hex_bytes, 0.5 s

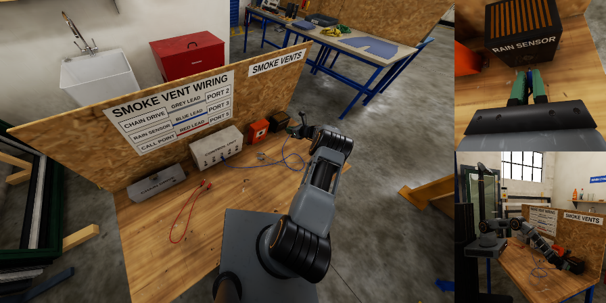R 391 697 667, -41 60 68, 86 0 52, 12. Base. Head 6 54. Camera 755, 0 81 58, 100 0 0

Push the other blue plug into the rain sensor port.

8817F78D8800800800FED800800800800800
